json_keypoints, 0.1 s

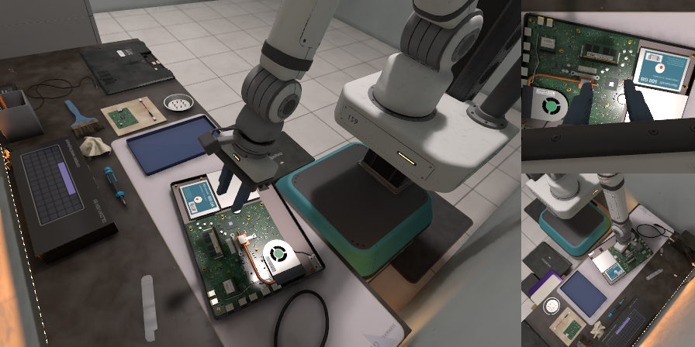R 537 -26 137, 27 -2 -96, 8 -100 4, 37. Camera 729 251 577, -47 -49 -73, -80 59 11
{"arm": {"points": [503.7, -23.5, 252.7, 534.3, 2.6, 136.1, 538.9, -54.2, 138.5]}}

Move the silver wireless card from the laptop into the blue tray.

{"arm": {"points": [504.6, -9.7, 244.9, 540.4, 17.9, 130.1, 543.0, -39.1, 131.4]}}
